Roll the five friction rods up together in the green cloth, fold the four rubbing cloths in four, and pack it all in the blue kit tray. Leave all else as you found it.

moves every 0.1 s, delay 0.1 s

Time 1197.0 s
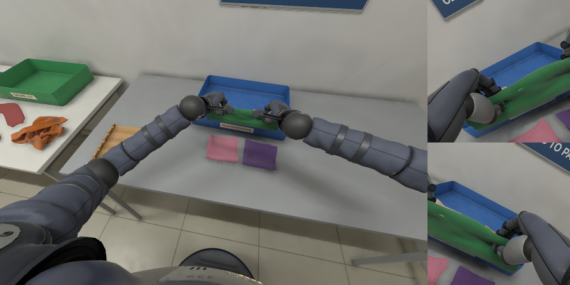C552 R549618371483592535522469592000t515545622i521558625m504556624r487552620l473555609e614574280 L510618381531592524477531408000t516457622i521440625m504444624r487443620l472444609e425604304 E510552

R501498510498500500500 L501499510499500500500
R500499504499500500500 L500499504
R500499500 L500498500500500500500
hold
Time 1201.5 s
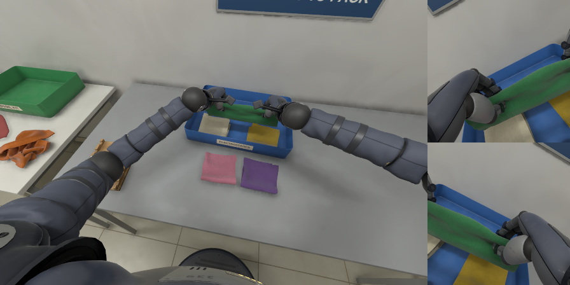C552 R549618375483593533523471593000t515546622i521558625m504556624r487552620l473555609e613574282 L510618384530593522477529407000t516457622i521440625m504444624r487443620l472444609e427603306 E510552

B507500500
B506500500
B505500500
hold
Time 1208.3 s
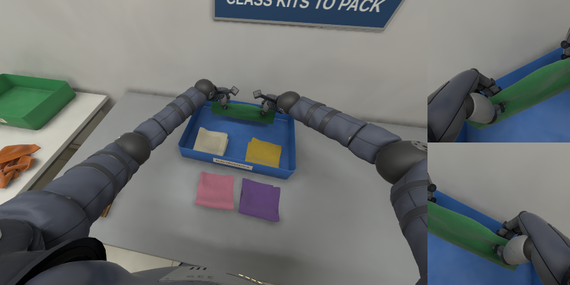C552 R554636395479596518524487596000t515546622i521558625m504556624r487552620l473555609e596576294 L514635406526596506476513404000t516457622i521440625m504444624r487443620l472444609e448594315 E510552

R501513502498500500500 L500514501498500501500
R500514501498500500500 L500514501
R500513500 L500513501499500500500
R500510499 L500510500
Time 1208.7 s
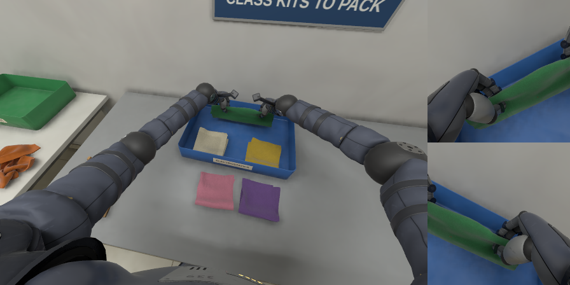C552 R554642396479597515524491597000t515546622i521558625m504556624r487552620l473555609e593579295 L515642406526597504476510403000t516457622i521440625m504444624r487443620l472444609e451594315 E510552

R500506500 L500506500
R500505500 L499505499
R500505499499500500500 L499505499
R500505499 L500505500
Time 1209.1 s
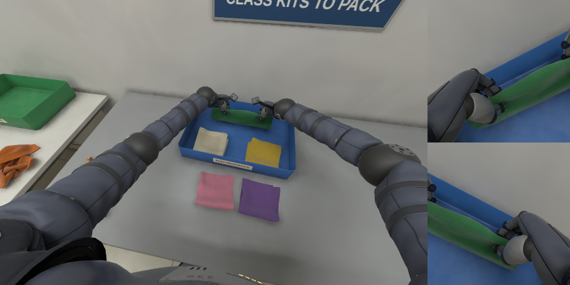C552 R554645396479597515524491597000t515546622i521558625m504556624r487552620l473555609e591580295 L514645406526597503476509403000t516457622i521440625m504444624r487443620l472444609e452595314 E510552

R501505500 L500504500
R501505500 L500504499
R500504499 L499504499
R499503499 L499504500
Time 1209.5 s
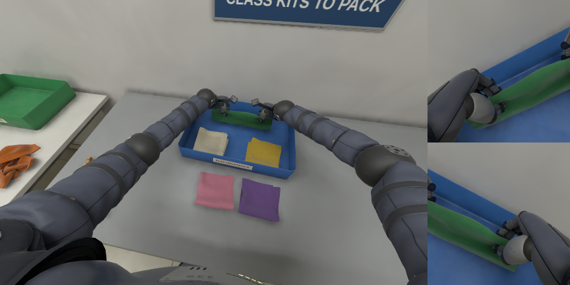C552 R554648396479597514524492597000t515546622i521558625m504556624r487552620l473555609e590582295 L515648406526597503476510403000t516457622i521440625m504444624r487443620l472444609e453595314 E510552

R500503500 L500503500
hold
hold
hold
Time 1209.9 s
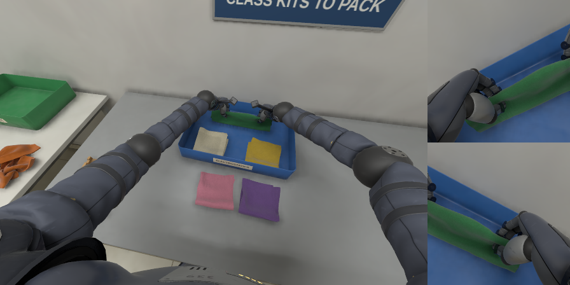C552 R554649396479597514524491597000t515546622i521558625m504556624r487552620l473555609e590582295 L515649406526597503476510403000t516457622i521440625m504444624r487443620l472444609e453595314 E510552

L499500500499500500500
hold
R500500500 L500500500
R500501500 L500501500499500500500
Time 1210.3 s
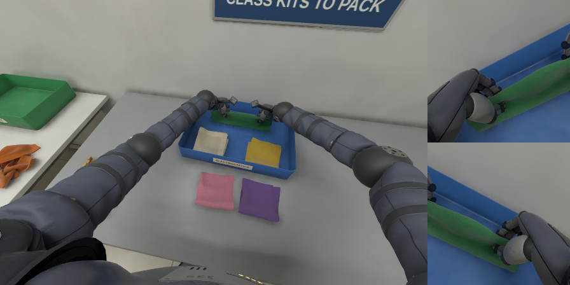C552 R554649397479597514524491597000t516546622i521558625m504556624r487552620l473555609e590582295 L515649406526597502476509403000t516457622i521440625m504444624r487443620l472444609e454595314 E510552

R500502501 L500502501
R500503501500500501500 L500503501499500501500
R500503500 L500502500
L500502500500500500500
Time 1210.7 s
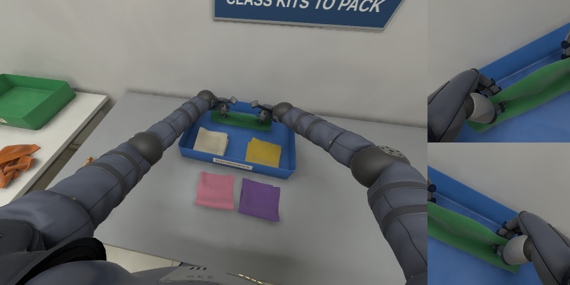C552 R554650397478597514524492597000t515546622i521558625m504556624r487552620l473555609e589583295 L515650407525597501476507403000t516457622i521440625m504445624r487443620l472444609e456594315 E510552

R500502499 L499502500
R500502499 L499502499
R500502500 L499502499
R500502500 L500503500
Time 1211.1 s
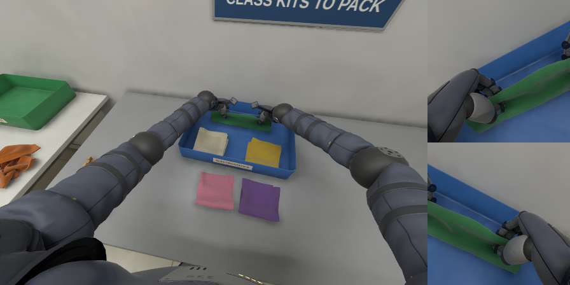C552 R554651397478597514524492597000t515546622i521558625m504556624r487552620l473555609e589583295 L515651407525597501476507403000t516457622i521440625m504444624r487443620l472444609e456594315 E510552

R500503500 L500503500
L500504500
R500502500
hold
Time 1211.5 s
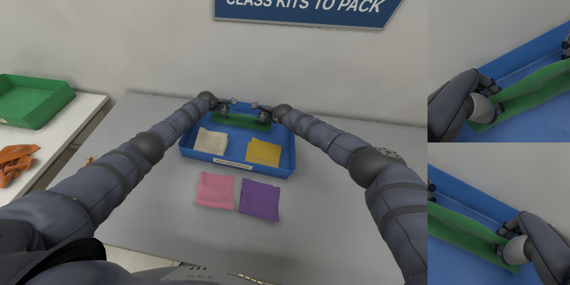C552 R554651397478597514524491597000t516546622i521559625m504556624r487552620l473555609e588583295 L515651407525597501476508403000t517456622i521440625m504444624r487443620l472444609e456594315 E510552

R500502500
hold
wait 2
Rt502514494i499488496m501497499r501500500 Lt501486494i499513496l501500500
Rt501505498i500493498m501500500r500503501l499503500 L499503499t500494498i499508498m500501500r500499501l500497500
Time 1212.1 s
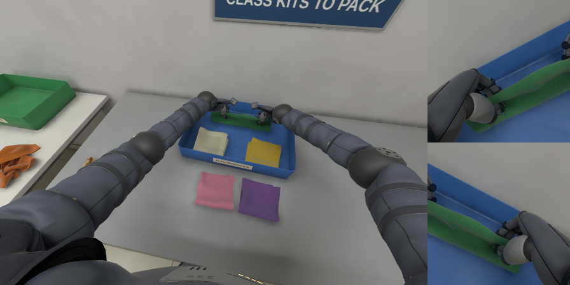C552 R554651397478597514524491597000t516546621i521559625m504556624r488552620l473555609e588583295 L515651407525597501476508403000t517456622i521440625m504444624r487443620l472444609e456594315 E510552

Rt500493502i500499500m500503501r500507501l500506500 Lt499506502i500503500m500497501r500497501l500494500
R500501500t499488503i500501500m500504501r500508501l500507500 Lt498510503i500501500m500496501r500497501l500494500
Rt499487503m500504501 Lt498511503m500496501
R500501500t499488502i500502500m500502501 Lt498510502
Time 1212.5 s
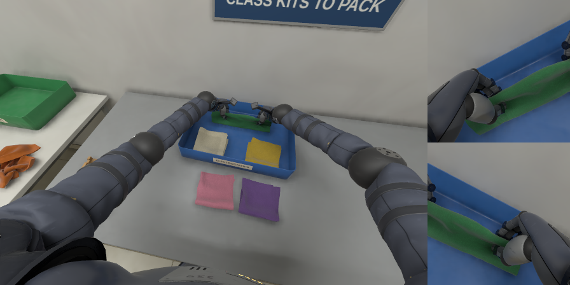C552 R554651397478597514524492597005t516539623i521559625m504559625r488559622l473562609e588583295 L514651407525597501476508403006t516461623i521439626m504441625r487440621l472438609e456594315 E510552

R500501500t499491501i500501500 Lt498509501
Rt499494501 Lt499507501
Rt499494501i500501500m500502500r500502500l500502500 Lt499506501i500498500m500498500r500498500l501498500
R499500500t500499500 Lt500501500
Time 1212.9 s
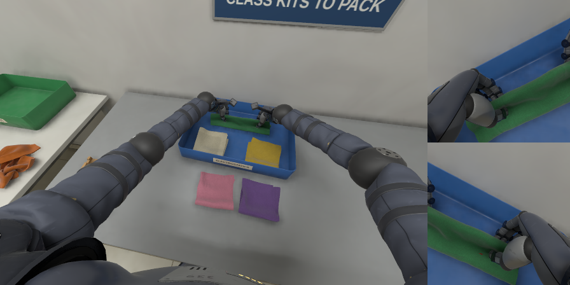C552 R554652397478597514524492597017t515529625i521561625m504561626r488561622l473563609e588583295 L514652407525597501476507403016t514471625i521440626m504439625r487440621l472437609e456594314 E510552

Rt500503499m500501500l500501500 L501500500t501497500l500499500
R500501500
Rt500501500i500502500m500502500r500502500l500502500 Lt500499500i500498500m500498500r500498500l500498500
R500501500 L500500500
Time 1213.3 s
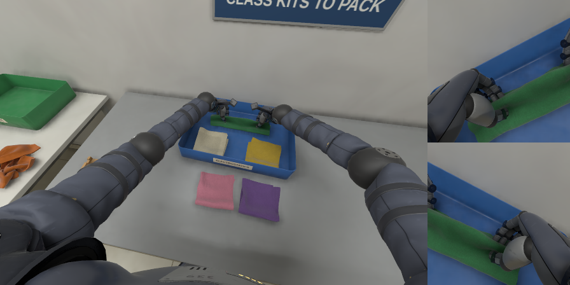C552 R554652397478597514524492597017t515530624i521562625m504562626r488563622l473565609e588584295 L514652407525597501476507403017t515469625i521438626m504437625r487438621l472436609e456594314 E510552

L500501500m500499500
hold
R500501500
hold
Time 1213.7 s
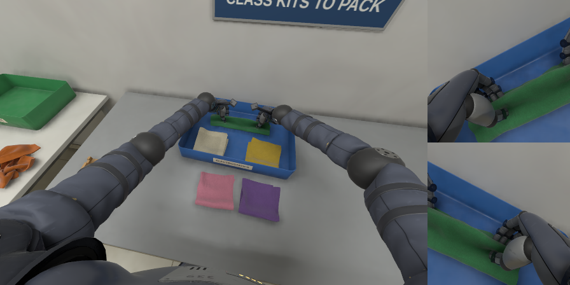C552 R554652397478597514524492597019t515529625i521564625m504564626r488565622l473567609e588584295 L514652407525597501476507403019t515470625i521436626m504436625r487436622l473434609e456594314 E510552

Rt500499500i500502500m500501500r500502500l500502500 Lt500502500i500499500m500498500r500498500l500498500
L501501500
R499500500m500501500l500501500 Li500499500m500499500
hold
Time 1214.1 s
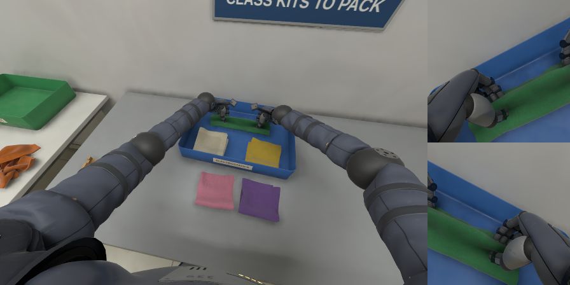C552 R554653397478597514524492597021t514529625i521565625m504565626r488566622l473568609e588584295 L515653407525597501476507403021t515471625i521435626m504434625r487434622l473432609e457594315 E510552

R500501500 Lt501501499
hold
Rt501497500i500502500m500502500r500501500l500502500 Lt501503500i500498500m500498500r500498500l500498500
Lt500502500
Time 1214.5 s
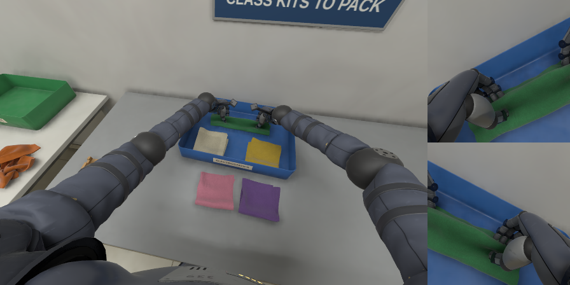C552 R554653397478597514524492597022t515529625i521566625m504566626r488567622l472568609e587584295 L515653407525597501476507403022t515472624i521435626m504434625r487434622l473432609e457594315 E510552

R500501500 L500501500
Rt500497500
hold
Lt499502501
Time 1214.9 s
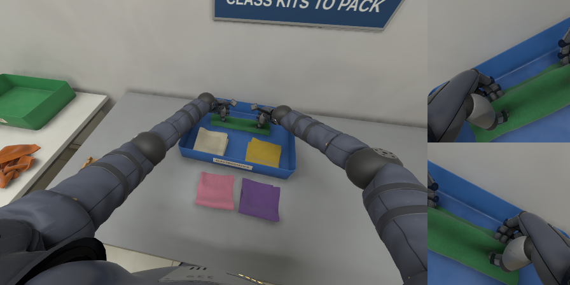C552 R554653397478597514524492597026t515527624i521567625m504567626r488567622l472570609e587584295 L515653407525597501476507403025t515473624i521433626m504432625r487432622l472430609e457594315 E510552

Rt500496500i500502500m500502500r500502500l500502500 Lt499504501i500498500m500498500r500498500l500498500
hold
Ri500501500 Lt499505500m500499500r500499500
Rt499497500
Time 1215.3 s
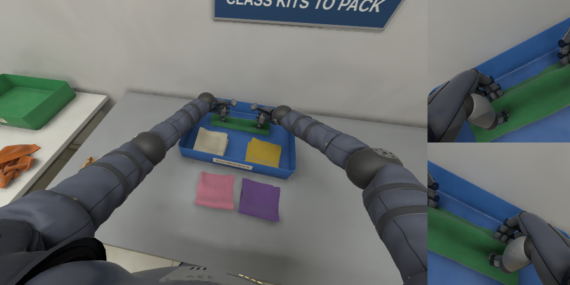C552 R554653397478597514524492597029t515525624i521569625m504569626r488569622l472572609e587584295 L515653407525597501476507403028t515474624i521431626m504431625r487430622l472428609e457594315 E510552

hold
Rt499497500
Rt499495500i500502500m500502499r500502500l500502500 Lt499505501i500498500m500498500r500498500l500498500
hold
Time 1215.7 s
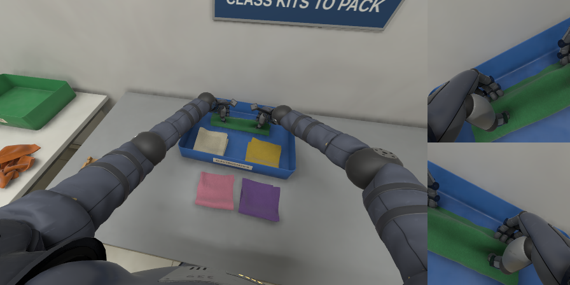C552 R554653397478597514524492597030t515524624i521569625m504569626r488569622l472572609e587584295 L515653407525597501476507403030t515476624i521431626m504431625r487430622l472428609e457594315 E510552

Rm500501500l500501500 Ll500499500
Rt499497501
Rt499495501i500502500m500502500r500502500l500502500 L499502499t500505500i500498500m500498500r500498500l500498500
Rm500502500
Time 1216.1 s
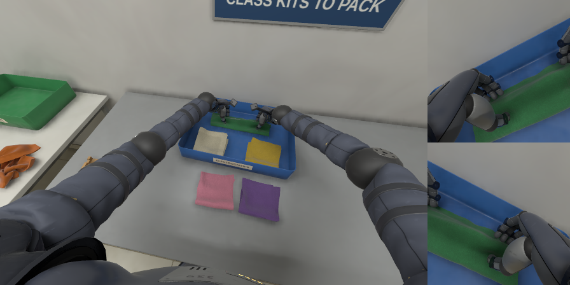C552 R554653397478597514524492597034t515522624i521571625m504571625r488571622l472573609e587584295 L515652407525597501476507403034t515478625i521429626m504429625r487428622l472427609e457594315 E510552

Ri500501500 Lt500505500m500499500
Rt500496501 L500501500t499504500
R500502500
R500502500 L500502501t499502500
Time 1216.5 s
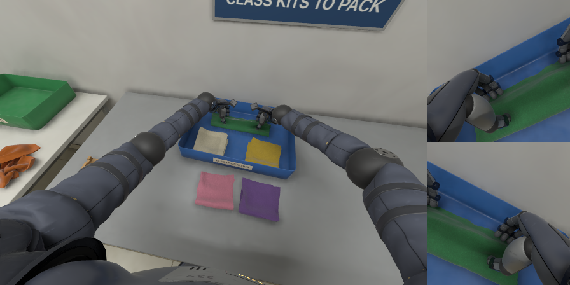C552 R554652397478597514524492597038t515519625i521573625m504573625r488573622l472575609e587584295 L515652407525597501476507403039t515481624i521427626m504427625r487427622l472425609e457594315 E510552

R500502500t500496500i500502500m500502500r500502500l500502500 Lt499503500i500498500m500498500r500498500l500498500
R500502500
Lt499501500r500499500
L500501500
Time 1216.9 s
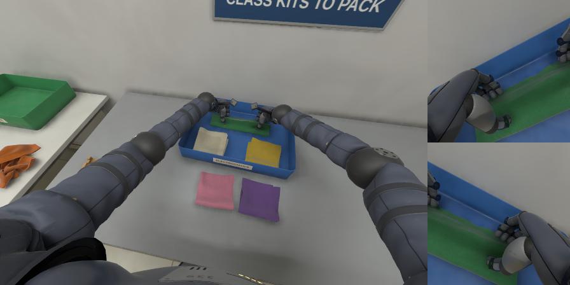C552 R554652397478597514524492597042t515517625i521574625m504574625r488575622l472577609e588584295 L515652407525597501476507403043t515484624i521426626m504426625r487425622l472423609e457594315 E510552

R500502500t499497500i500502500m500502500r500502500l500502500 Lt499501500i500498500m500498500r500498500l500498500
hold
hold
L500501501t500499500
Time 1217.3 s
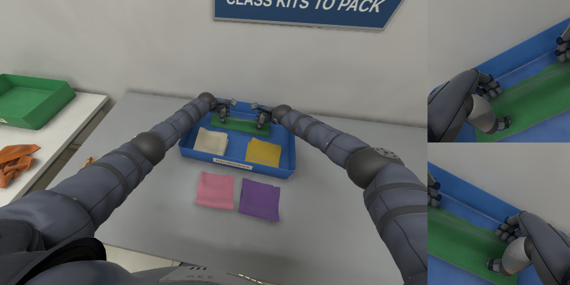C552 R554652397478597514524492597045t515516624i521576625m504576625r488577622l472579609e588584295 L515652407525597501476507403046t515485624i521424626m504424626r487423622l472421609e457594315 E510552

Rt500499500
Lt500498500
R500501500
Rt499500500 L500501500t500498500
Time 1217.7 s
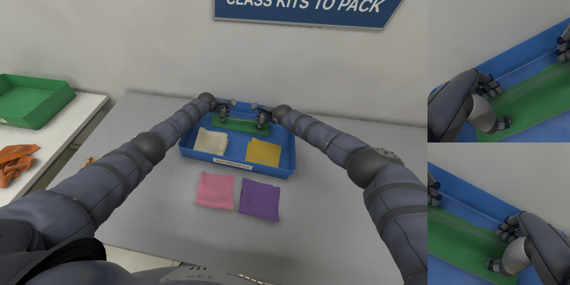C552 R554652397478597514524492597045t515516624i521576625m504576625r488577622l472579609e588584295 L515652407525597501476507403046t515484624i521424626m504424626r487423622l472421609e457594315 E510552

hold
Lt500498500
Rt500501500
hold
